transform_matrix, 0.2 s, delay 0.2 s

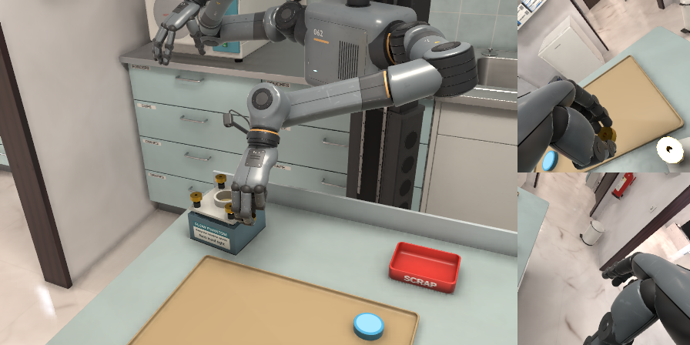R 477 -225 1187, 1 0 -100, 100 0 1, 96, tips 17 -13 122, 29 106 123, 6 107 125, -18 107 121. L 639 263 1000, -1 0 -100, -83 -56 1, 18, tips 16 -31 123, 25 -65 124, 6 -66 125, -14 -43 57. Base. Camera 1142 962 1570, -53 -70 -49, -78 62 -3
right matrix: 0.000 1.000 0.007 0.477 1.000 0.000 -0.001 -0.225 -0.001 0.007 -1.000 1.187; gripper: 0.096; thumb: 0.017 -0.013 0.122; index: 0.029 0.106 0.123; middle: 0.006 0.107 0.125; ring: -0.018 0.107 0.121
left matrix: 0.556 -0.831 -0.015 0.639 -0.831 -0.556 -0.004 0.263 -0.005 0.014 -1.000 1.000; gripper: 0.018; thumb: 0.016 -0.031 0.123; index: 0.025 -0.065 0.124; middle: 0.006 -0.066 0.125; ring: -0.014 -0.043 0.057
base: 0.000 0.000 0.000

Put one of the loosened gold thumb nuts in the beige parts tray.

right matrix: 0.000 1.000 0.007 0.477 1.000 0.000 -0.002 -0.225 -0.002 0.007 -1.000 1.187
left matrix: 0.241 -0.970 -0.006 0.692 -0.970 -0.241 -0.006 0.322 0.005 0.007 -1.000 0.935; gripper: 0.003; thumb: 0.018 -0.043 0.119; index: 0.025 -0.059 0.123; middle: 0.006 -0.059 0.122; ring: -0.013 -0.043 0.057
